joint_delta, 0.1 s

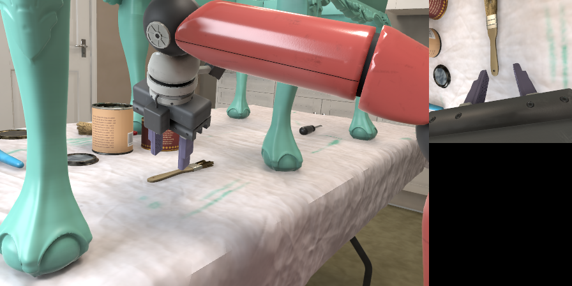R joints -18 3 -35 79 -24 84 -84, 457 -211 56, 10 -48 -87, -90 33 -29, 45. Torso joints 105. Camera 327 387 209, 10 -97 -21, -99 -11 6

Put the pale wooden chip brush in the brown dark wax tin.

R552565471433594520485500
